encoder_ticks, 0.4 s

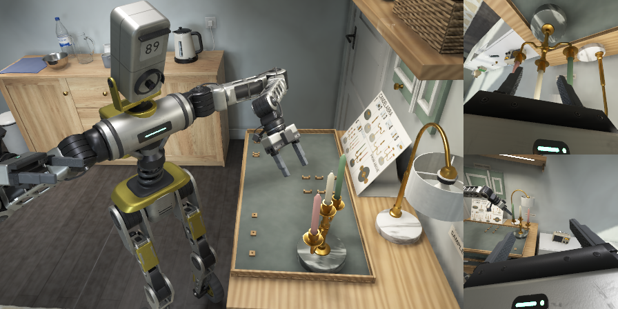R joints -40 54 95 135 -40 62 -41, 260 -298 521, 69 72 -7, 69 -63 36, 110. L joints 96 75 -83 132 66 -76 59, 447 273 323, 65 -1 -76, 1 100 0, 70. Torso joints 471. Base. Camera 992 -391 983, -64 50 -58, 64 76 -6
1595,2663,3130,3589,1595,2755,1582,110,3144,2907,1099,3553,2798,1185,2715,70,471,0,0,2048

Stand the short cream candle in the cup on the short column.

1595,2663,3130,3589,1595,2755,1583,110,3146,2908,1102,3557,2802,1180,2716,70,471,0,0,2048
